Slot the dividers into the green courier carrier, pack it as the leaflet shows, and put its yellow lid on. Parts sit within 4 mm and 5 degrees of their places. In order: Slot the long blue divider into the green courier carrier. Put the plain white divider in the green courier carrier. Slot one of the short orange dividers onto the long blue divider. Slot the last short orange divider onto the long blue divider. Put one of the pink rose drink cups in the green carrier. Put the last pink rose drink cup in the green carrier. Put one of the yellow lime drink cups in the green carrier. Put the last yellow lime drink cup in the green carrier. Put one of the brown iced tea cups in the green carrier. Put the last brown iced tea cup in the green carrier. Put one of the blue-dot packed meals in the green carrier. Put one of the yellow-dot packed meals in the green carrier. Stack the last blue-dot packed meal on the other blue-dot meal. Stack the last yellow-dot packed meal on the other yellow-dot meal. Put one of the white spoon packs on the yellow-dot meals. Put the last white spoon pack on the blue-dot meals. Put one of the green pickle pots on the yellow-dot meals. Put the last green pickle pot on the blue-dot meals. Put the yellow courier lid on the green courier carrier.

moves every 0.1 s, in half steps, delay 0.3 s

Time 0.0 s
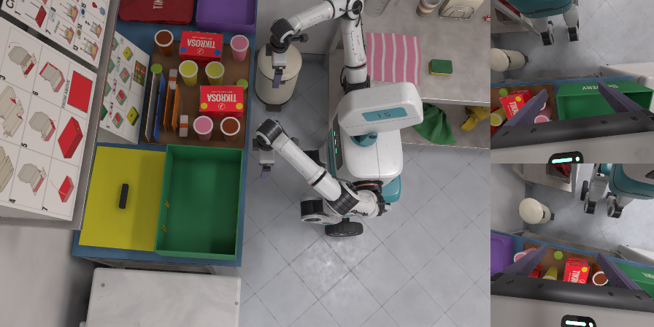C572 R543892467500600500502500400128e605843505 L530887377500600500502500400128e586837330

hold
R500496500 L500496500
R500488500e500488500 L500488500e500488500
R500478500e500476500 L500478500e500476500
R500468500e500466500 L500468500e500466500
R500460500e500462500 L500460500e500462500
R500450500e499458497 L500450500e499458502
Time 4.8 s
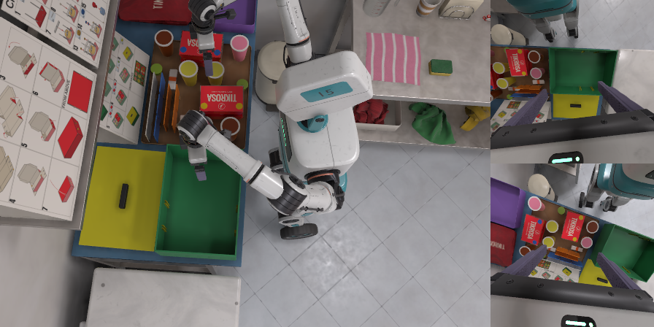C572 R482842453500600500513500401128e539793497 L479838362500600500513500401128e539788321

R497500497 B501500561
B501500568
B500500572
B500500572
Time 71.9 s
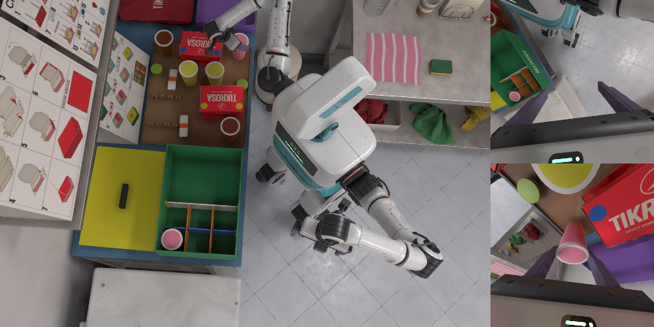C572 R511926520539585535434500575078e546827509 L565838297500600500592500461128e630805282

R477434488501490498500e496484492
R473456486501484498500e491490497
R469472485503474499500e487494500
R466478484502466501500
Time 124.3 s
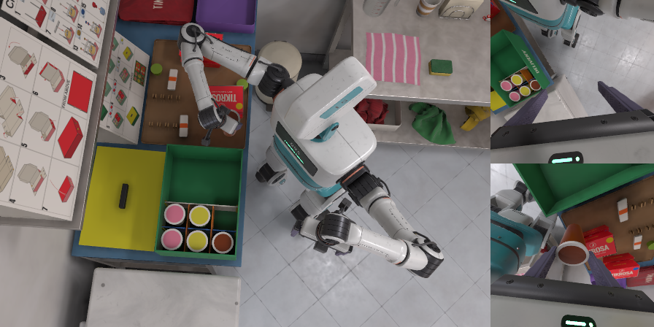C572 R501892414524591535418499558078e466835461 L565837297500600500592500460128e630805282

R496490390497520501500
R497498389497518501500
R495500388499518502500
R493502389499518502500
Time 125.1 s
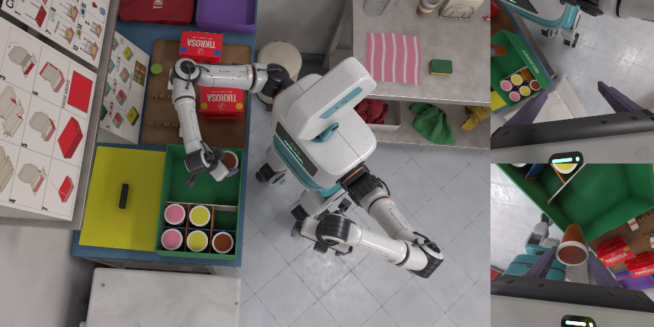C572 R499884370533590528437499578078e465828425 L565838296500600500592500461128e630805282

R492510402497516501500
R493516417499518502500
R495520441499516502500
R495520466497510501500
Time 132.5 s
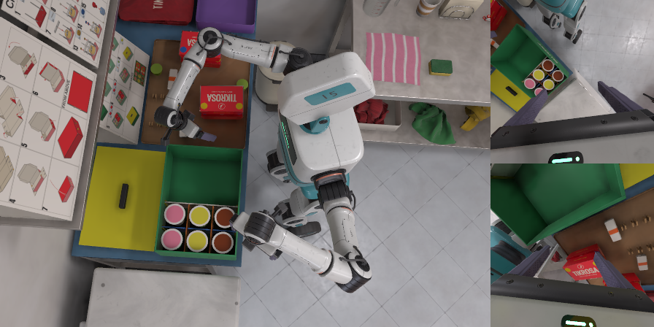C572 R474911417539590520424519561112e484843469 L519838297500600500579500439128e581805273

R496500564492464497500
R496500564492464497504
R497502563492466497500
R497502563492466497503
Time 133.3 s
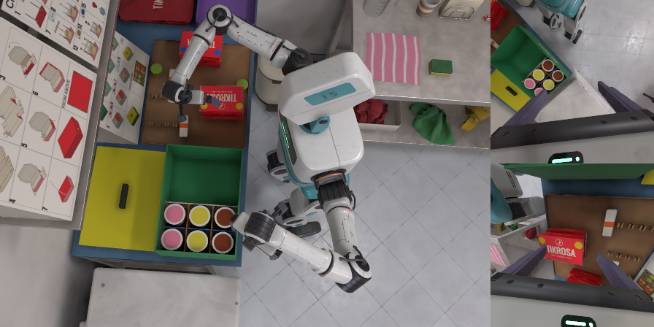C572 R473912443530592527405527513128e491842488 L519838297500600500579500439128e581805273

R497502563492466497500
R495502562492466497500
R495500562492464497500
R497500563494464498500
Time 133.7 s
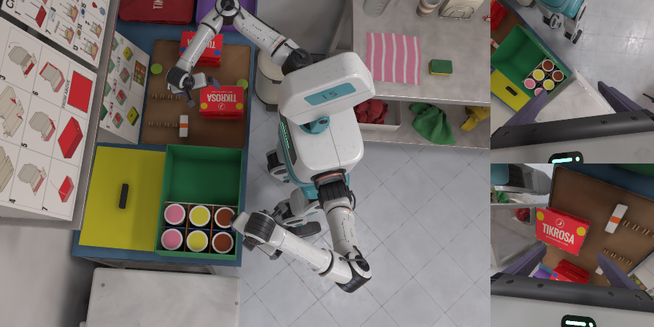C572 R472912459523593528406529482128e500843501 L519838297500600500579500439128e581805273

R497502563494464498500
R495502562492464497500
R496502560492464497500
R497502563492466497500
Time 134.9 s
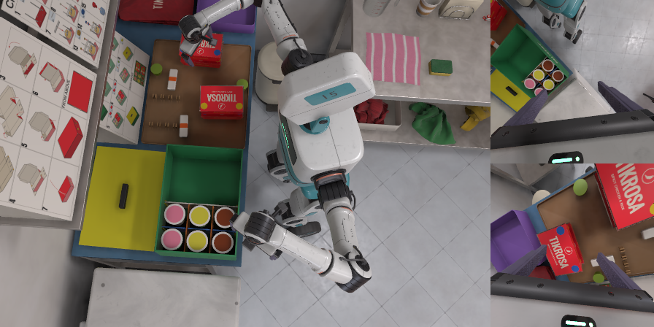C572 R470913502507597522449522417128e529851524 L519838297500600500579500439128e581805273

R497510539492464497500
R498512531492466499500
R498514523494474500500
R499514515498482499500
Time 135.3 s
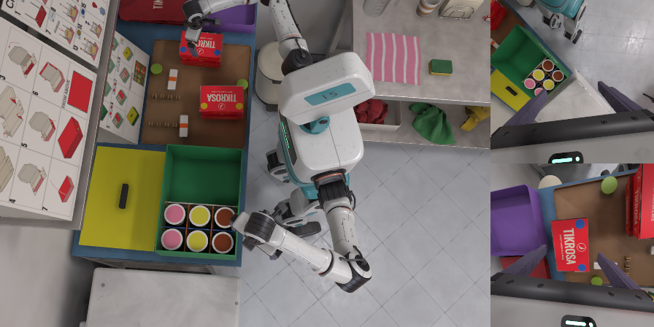C572 R469916515503599517477517404128e538853527 L519838297500600500579500439128e581805273

R500510506500490500500
hold
hold
hold
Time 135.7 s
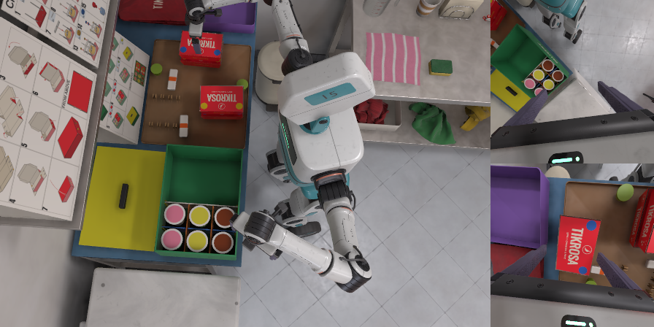C572 R469918519501599514491514401128e541854527 L519838297500600500579500439128e581805273

hold
hold
hold
R498500499
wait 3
R503522499
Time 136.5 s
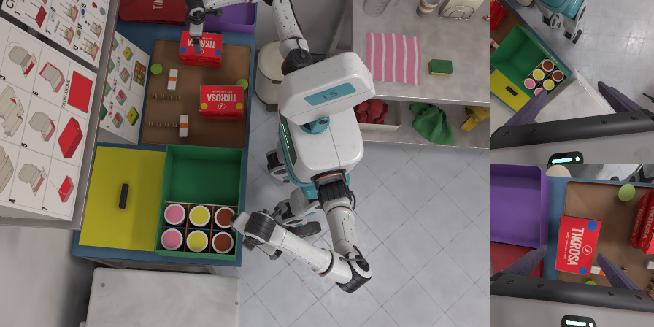C572 R469918519501599514491514401128e541854528 L519838297500600500579500439128e581805273

R504546499499500497500
R503558499
R500556500
R500546500
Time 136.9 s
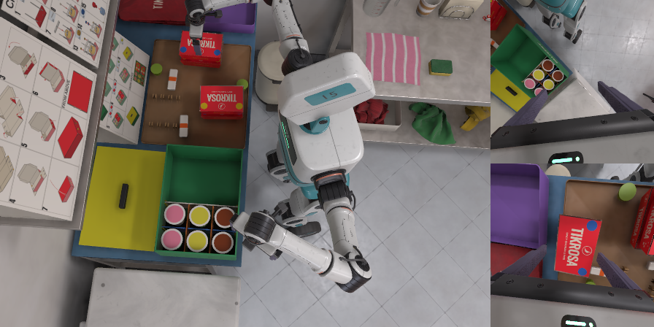C572 R469922519501599514492514401128e541854528 L519838297500600500579500439128e581805273

R500532500499500502481
R500518500
R500508500
hold
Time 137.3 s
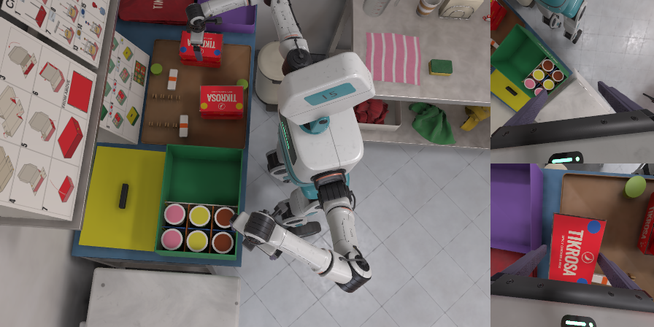C572 R469933519502599513491514401128e540854527 L519838297500600500579500439128e581805273

hold
hold
R500502500500500500494
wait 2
R501474498
R501446492
R503430473502506501500
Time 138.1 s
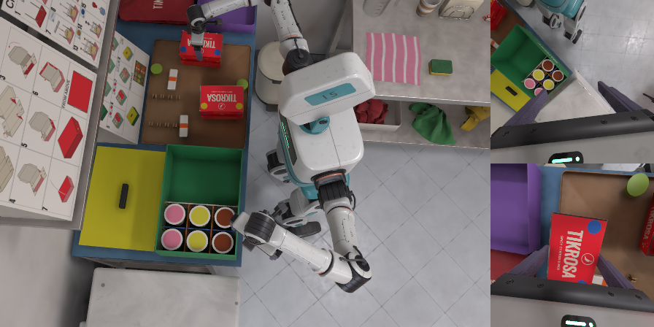C572 R469934519502599513491513401114e540854527 L519838297500600500579500439128e581805273

R509430452502516501500
R510438429500526500500
R514452412498532499500
R516466400498532499500
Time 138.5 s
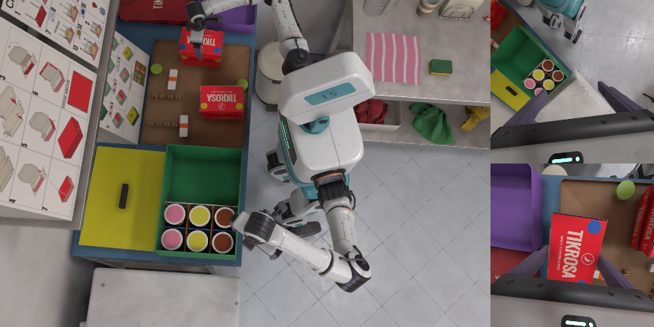C572 R470923515502599514488514402114e541854527 L519838297500600500579500439128e581805273

R517474393498530499500e457482485
R518480390499528497500e450476480 Le501496498
R518484390501528498500e443478475
R518486390500530500500e440480470
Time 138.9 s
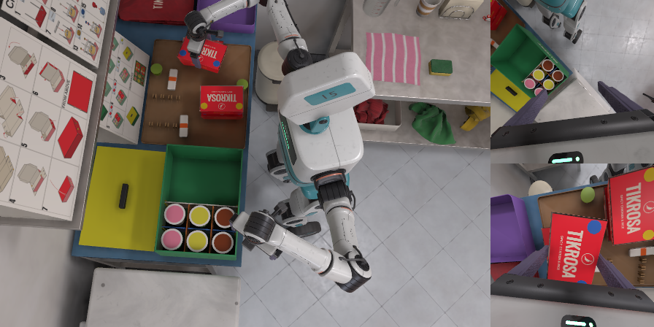C572 R474913492505599513463514408114e533851525 L519837297500600500579500439128e582805273

R520488388498532499500e440474466
R519488388498532499500
R518488390498532499500
R517488387498532499500
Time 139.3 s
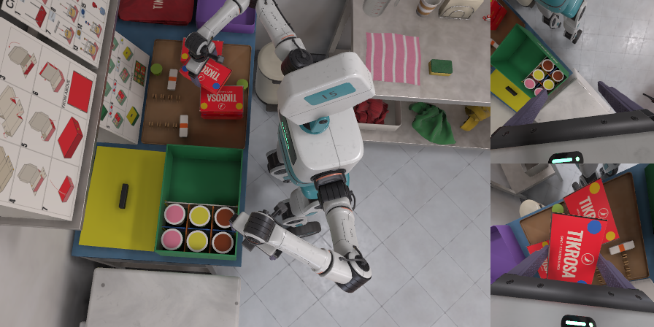C572 R477911471508599512446515417114e523848521 L519838297500600500579500439128e582805273

R519488388498532499500e437474439
R519488388498532499500e441472434
R518488390498532499500e443474427
R516488389498532499500e447476422
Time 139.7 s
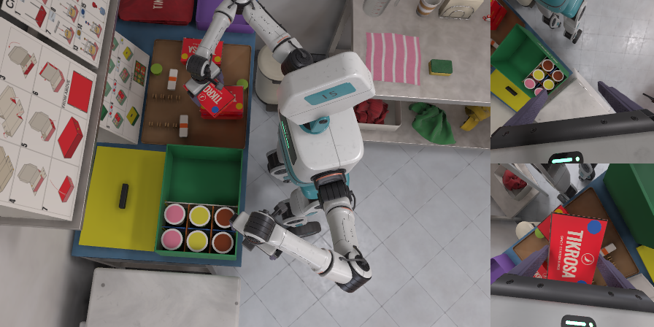C572 R481908448511599510427515433114e508842510 L519838297500600500579500439128e582805273

R517488387497532501500e453476417
R517486387497534501500
R516486389498532499500
R516488389498528499500
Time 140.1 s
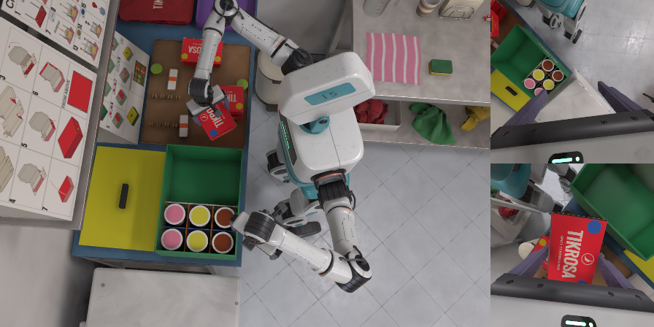C572 R485906424513599507413515453114e495837494 L519838297500600500579500439128e582805273

R518490390498524499500
R518492390499524502500e484484403
R517494392499526502500e491484401
R515498399497528501500e497490414
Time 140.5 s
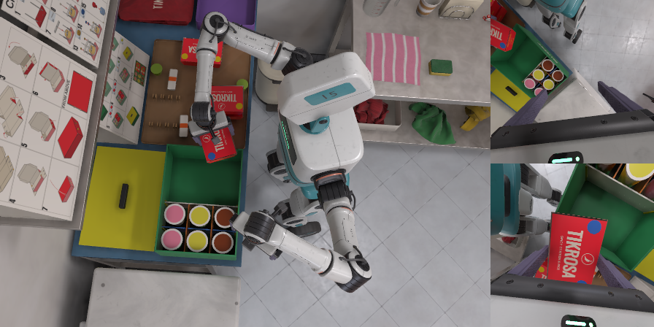C572 R488904400514599504405515474114e487833474 L519838297500600500579500439128e582805273

R512504413498530499500e499498430
R506510441498526499500e500502451
R504514465497518501500
R501510485497510501500
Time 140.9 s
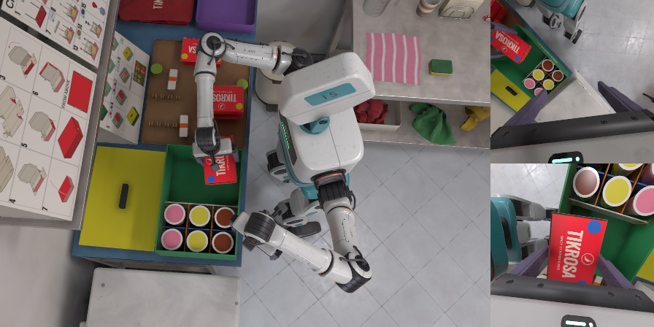C572 R492903377514599501401515494114e485830453 L519838297500600500579500439128e582805273

hold
hold
R500516500
R500536500
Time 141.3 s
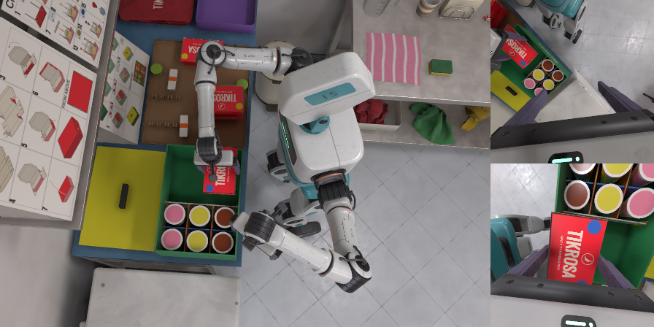C572 R493906370514599499401514506114e485831446 L519838297500600500579500439128e582805273

R500552500
R500562500
R500566500
R500568500
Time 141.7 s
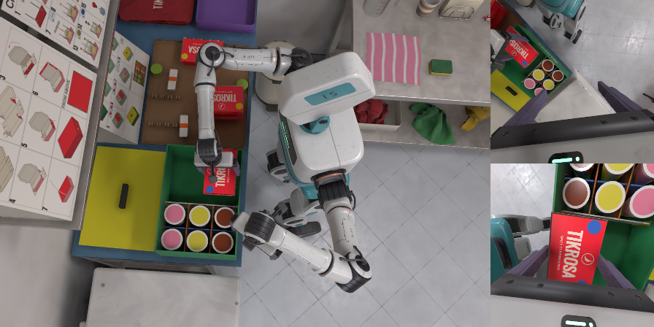C572 R493911370514599499401514506114e484833445 L519838297500600500579500439128e582805273

R500566500
R500566500
R500566500499500502500
R500562500
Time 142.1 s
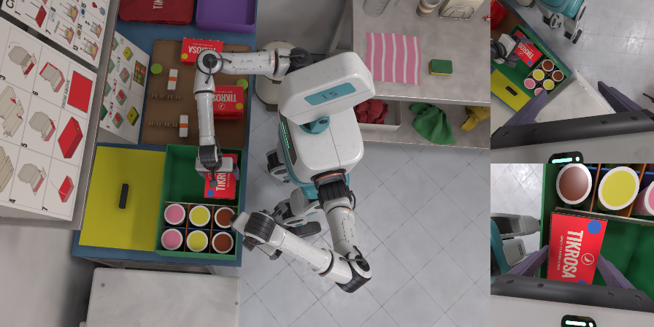C572 R493928370515599499401515506114e482842444 L519838297500600500579500439128e582805273

R500550500
R500538500
R500528500e501510492
R500524500500500500510
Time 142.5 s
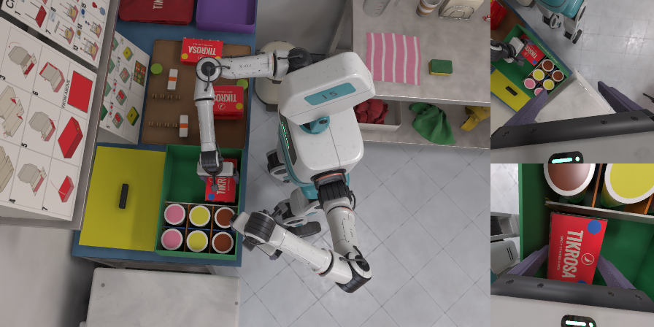C572 R493941370514599499401514506114e482848442 L519838297500600500579500439128e582805273

R500514500500500500504
R500506500
hold
hold
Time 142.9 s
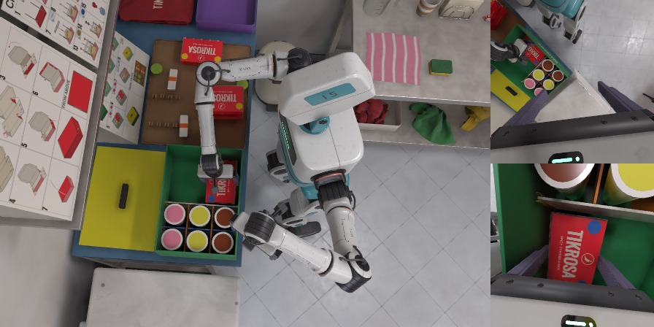C572 R493947370514599499401514506114e482852441 L519838297500600500579500439128e581805273

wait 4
R497476501
R493450502
R489434502
R492430504
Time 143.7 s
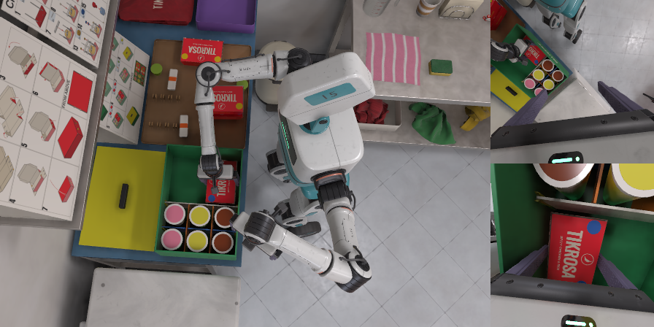C572 R493948370514599499401514506118e482852440 L519838297500600500579500439128e581805273

R496424511
R499422521
R500438530500492500500
R500456536499484502503
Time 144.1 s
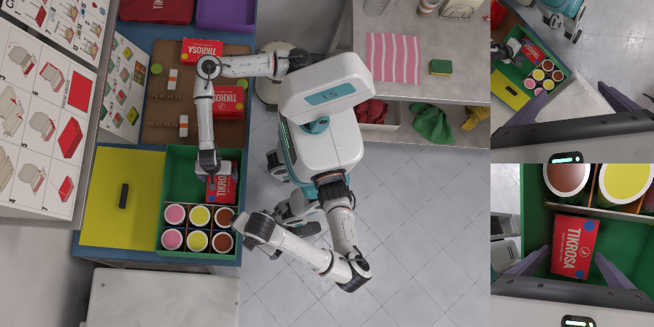C572 R491935371514599498401514506118e482845443 L519838297500600500579500439128e582805273

R499468538497474503500
R499474540496468505504
R501480545496464505500e505484544
R499482551496464505500
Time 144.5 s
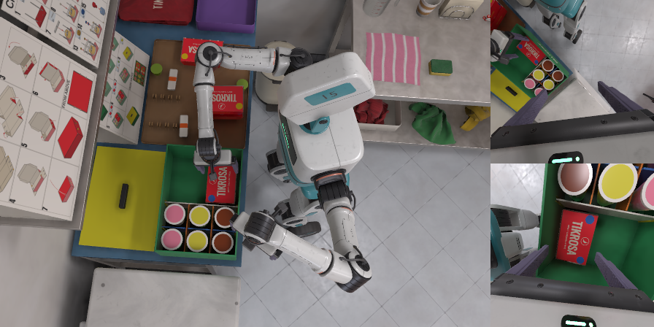C572 R491920378512599498401512497118e483837453 L519838297500600500579500439128e581805273

R499486557496464505500
R499488561497464503504
R500490566497466503500
R501494570496466505500
